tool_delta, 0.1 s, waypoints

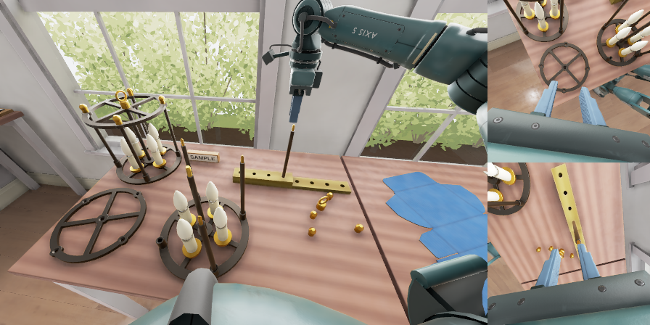R 137 224 458, 0 100 0, 20 0 98, 30. L -512 163 245, 30 91 30, 72 -1 -69, 37. Base. Camera 518, 0 66 75, 100 0 0

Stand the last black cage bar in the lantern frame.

R492518520499500492500 L500500500500500501500 B500500500
